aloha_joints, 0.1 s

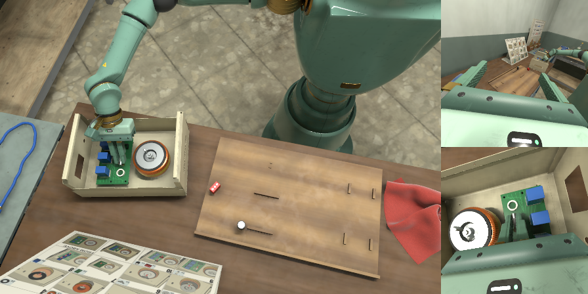R joints 78 91 -91 70 -72 48 -53, 453 -673 45, 55 5 -83, 9 -100 0, 9. L joints 45 40 23 129 -107 101 -38, 403 242 404, 49 -86 -13, -87 -48 -6, 110. Torso joints 303. Camera 755 -316 892, -39 -8 -92, -9 99 -4
[0.786, 0.704, 0.406, 2.254, -1.865, 1.763, -0.670, 1.00, 1.357, 1.588, -1.580, 1.228, -1.260, 0.842, -0.927, 0.08, 0.303]

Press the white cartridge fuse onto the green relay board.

[0.789, 0.703, 0.400, 2.253, -1.867, 1.761, -0.668, 1.00, 1.341, 1.568, -1.593, 1.205, -1.228, 0.818, -0.941, 0.00, 0.303]
